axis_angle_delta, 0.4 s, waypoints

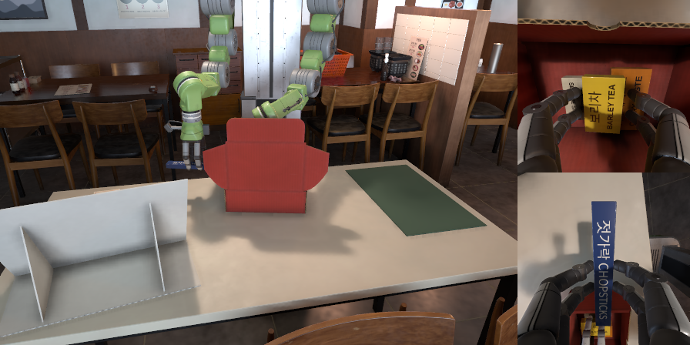R 474 -241 116, 0 0 -100, -100 2 0, 24, tips 19 -20 147, 18 20 147, -18 19 147, -18 -21 147. L 507 -5 35, 0 1 -100, 2 100 1, 67, tips 18 42 147, 18 -41 146, -18 -42 147, -18 43 147. Base. Camera 1573 19 622, -90 -4 -44, -4 100 -1

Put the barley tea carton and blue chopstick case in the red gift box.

right position: 0.0 0.0 0.0; gripper: 0.9; thumb: 0.0 0.5 -0.2; index: 0.0 -0.5 -0.1; middle: 0.0 -0.7 -0.2; ring: 0.0 0.6 -0.2
left position: 0.0 -0.1 3.3; gripper: 6.8; thumb: 0.0 0.0 0.0; index: 0.0 -0.1 0.0; middle: 0.0 -0.1 0.0; ring: 0.0 -0.1 0.0
base: 0.0 0.0 0.0
